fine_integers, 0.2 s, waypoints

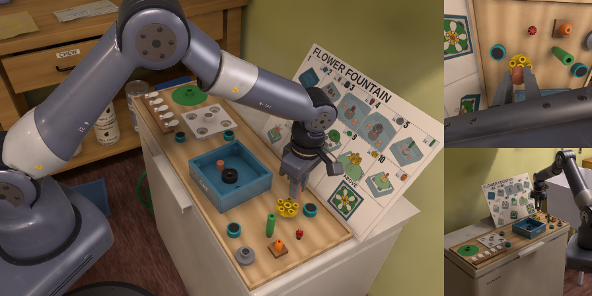R 456 -397 107, 0 0 -100, -99 17 0, 19. Base. Camera -121 -560 746, 63 40 -67, 54 -84 0
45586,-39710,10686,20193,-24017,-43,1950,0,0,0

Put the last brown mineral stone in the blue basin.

46278,-34610,12219,20210,-24037,-112,1447,4,11,0
